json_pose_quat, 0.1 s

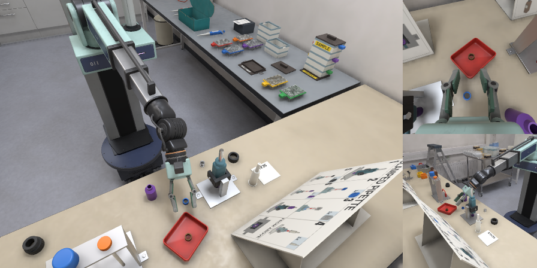R 876 12 61, 73 -19 -65, -26 -97 0, 44. Base. Camera 1156 -105 681, -59 35 -72, 49 87 3
{"arm": {"position": [0.876, 0.012, 0.061], "rotation": [0.054, 0.901, -0.119, 0.414], "gripper": 0.044}, "base": [0.000, 0.000, 0.000]}

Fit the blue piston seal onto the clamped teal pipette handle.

{"arm": {"position": [0.824, 0.032, 0.061], "rotation": [0.048, 0.902, -0.107, 0.415]}}
